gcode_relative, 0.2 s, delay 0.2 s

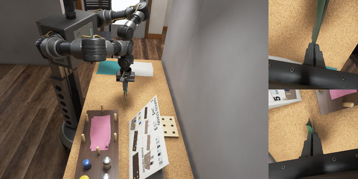R 486 -136 229, 0 0 -100, -93 -37 0, 2. L 411 53 230, 0 -1 -100, -93 -38 1, 2. Base. Camera 780 -914 934, -22 73 -65, 94 33 6

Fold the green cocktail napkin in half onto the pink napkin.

T1 G91 G1 X0.0 Y0.0 Z0.0 A0.0 B0.0 C0.0 S0.3
T2 G91 G1 X-0.4 Y0.1 Z0.7 A0.0 B0.0 C0.0 S0.0
M100 (base) 0.0 0.0 -6.7
